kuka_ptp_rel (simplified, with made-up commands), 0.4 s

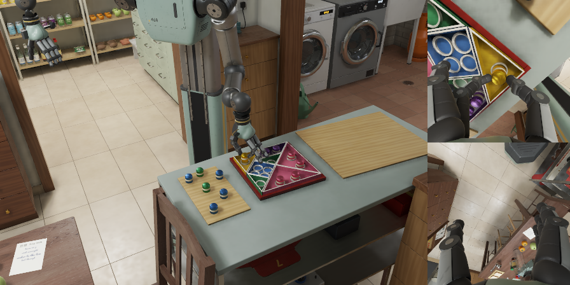R joints -29 135 26 108 -66 33 46, 491 -378 1252, 0 0 -100, 0 100 0, 126, tips 0 -75 145, 23 74 147, 0 74 147, -23 74 147. L joints -21 -2 25 118 35 -99 25, 274 430 878, 0 5 -100, -10 -99 -5, 25, tips 0 22 145, 23 -88 140, 0 -20 147, -23 -90 139. Torso joints 907. Base. Camera 1507 1041 1817, -72 -44 -54, -49 87 -6

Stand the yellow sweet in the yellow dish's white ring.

R: PTP_REL {A1 -0.12, A2 0.07, A3 0.01, A4 -0.14, A5 0.04, A6 0.04, A7 -0.04}
L: PTP_REL {A1 0.24, A2 -0.44, A3 0.29, A4 -0.64, A5 -0.02, A6 0.67, A7 -0.47}
L: GRIP(10.5)
L: SET_thumb({thumb_x 0.0, thumb_y 2.1, thumb_z 0.6})
L: SET_middle({middle_x 0.0, middle_y -3.0, middle_z 1.5})
L: SET_ring({ring_x 0.0, ring_y 1.2, ring_z 0.8})
